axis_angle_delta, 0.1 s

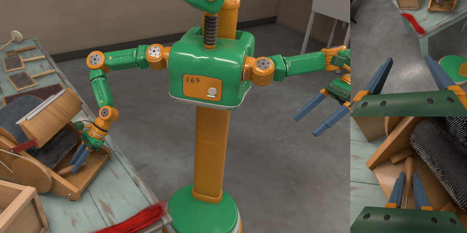R 375 -391 55, 56 -41 -71, -59 -81 0, 20. L 290 325 346, 47 -60 -65, -86 -48 -17, 80. Camera 1038 221 827, -78 -27 -56, -33 95 -1

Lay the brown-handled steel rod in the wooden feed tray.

right position: -0.1 0.1 0.0; rotation: 0.57 0.82 0.07 0.1; gripper: 4.2
left position: 0.0 0.0 0.0
